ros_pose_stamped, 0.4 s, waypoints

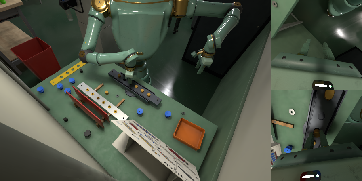R 354 -69 940, 1 -1 -100, -98 18 -1, 21. L 342 374 1030, 0 0 -100, -100 8 0, 42. Base. Camera 953 -66 1657, -58 3 -81, 3 100 2
right_pose: {position: {x: 0.3543, y: -0.0692, z: 0.9395}, orientation: {x: -0.642, y: 0.767, z: -0.006, w: 0.001}}
right_gripper: {position: 0.0206}
left_pose: {position: {x: 0.3415, y: 0.3739, z: 1.0303}, orientation: {x: -0.678, y: 0.735, z: -0.002, w: 0.000}}
left_gripper: {position: 0.0424}
base: {forward: 0.0000, left: 0.0000, turn_left: 0.000}

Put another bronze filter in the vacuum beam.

right_pose: {position: {x: 0.3543, y: -0.0705, z: 0.9295}, orientation: {x: -0.640, y: 0.769, z: -0.003, w: 0.000}}
right_gripper: {position: 0.0000}
left_pose: {position: {x: 0.3416, y: 0.3741, z: 1.0301}, orientation: {x: -0.678, y: 0.735, z: -0.002, w: 0.001}}
base: {forward: 0.0000, left: -0.0003, turn_left: 0.001}
